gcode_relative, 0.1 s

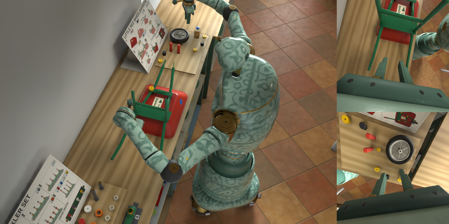R 476 -623 1013, 1 1 -100, 51 -86 0, 36. L 474 296 1085, 0 -42 -91, -100 0 0, 30. Base. Camera 63 1087 2391, 18 -57 -80, -95 -30 0

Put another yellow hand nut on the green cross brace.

T1 G91 G1 X-22.5 Y-16.6 Z-4.0 A0.0 B0.1 C-0.4 S36.2
